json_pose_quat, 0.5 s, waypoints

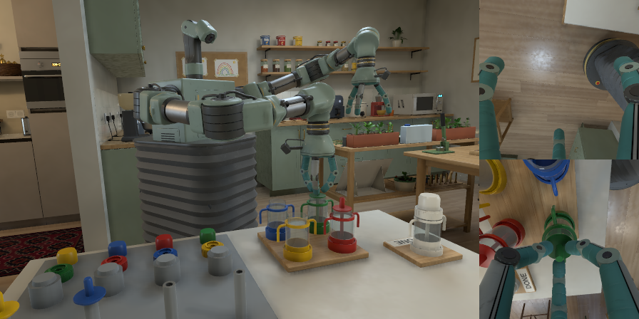R 512 -38 139, 0 0 -100, -25 97 0, 20, tips 0 -18 147, 15 9 147, -16 9 146. L 526 340 336, 0 0 -100, 0 -100 0, 142, tips 0 82 147, 71 -41 147, -71 -41 147. Base. Camera 858 -842 373, -60 78 -17, 80 60 -4
{"right": {"position": [0.512, -0.038, 0.139], "rotation": [0.002, 0.124, -0.992, 0.000], "gripper": 0.020, "thumb": [0.000, -0.018, 0.147], "index": [0.015, 0.009, 0.147], "middle": [-0.016, 0.009, 0.146]}, "left": {"position": [0.526, 0.340, 0.336], "rotation": [0.001, 1.000, 0.000, -0.001], "gripper": 0.142, "thumb": [0.000, 0.082, 0.147], "index": [0.071, -0.041, 0.147], "middle": [-0.071, -0.041, 0.147]}, "base": [0.000, 0.000, 0.000]}

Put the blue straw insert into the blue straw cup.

{"right": {"position": [0.501, -0.106, 0.176], "rotation": [0.002, 0.079, -0.997, 0.001], "index": [0.015, 0.008, 0.146]}, "left": {"rotation": [0.000, 1.000, 0.000, 0.000]}}
